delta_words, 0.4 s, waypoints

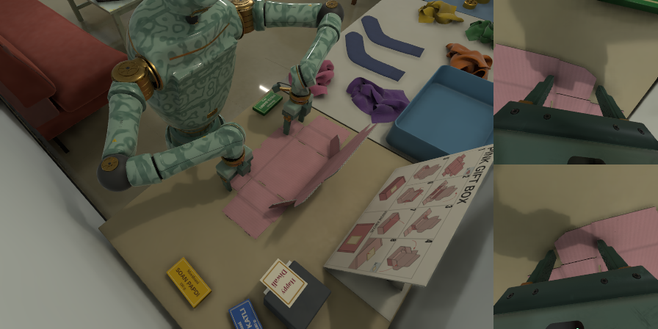R -54 782 486, 5 100 5, 67 -7 74, 79. L 146 782 710, -4 100 -6, 67 7 73, 80. Base. Camera 1597, -3 82 57, 100 3 0

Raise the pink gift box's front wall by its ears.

R right 7 down 3 away 8 tipaway 0 close 1 L left 8 down 2 near 8 tipaway 0 B500500501
